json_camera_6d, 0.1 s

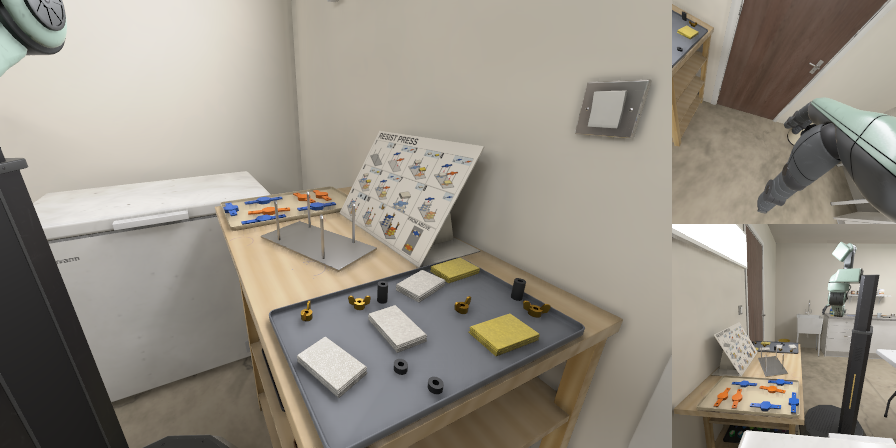R -186 169 -173, 2 93 37, 100 -2 0, 115, tips 19 -13 148, 27 125 149, 5 126 150, -16 126 145. Base. Camera 373, -2 -93 -37
{"arm": {"position": [-0.186, 0.169, -0.173], "rotation": [-0.012, -0.372, 0.928, 1.000, -0.025, 0.003], "gripper": 0.115, "thumb": [0.019, -0.013, 0.148], "index": [0.027, 0.125, 0.149], "middle": [0.005, 0.126, 0.150], "ring": [-0.016, 0.126, 0.145]}, "base": [0.000, 0.000, 0.000]}

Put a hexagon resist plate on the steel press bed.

{"arm": {"position": [-0.185, 0.169, -0.173], "rotation": [-0.012, -0.371, 0.928, 1.000, -0.025, 0.003], "gripper": 0.115, "thumb": [0.019, -0.013, 0.148], "index": [0.027, 0.125, 0.149], "middle": [0.005, 0.126, 0.150], "ring": [-0.016, 0.126, 0.145]}, "base": [-0.001, 0.000, 0.046]}
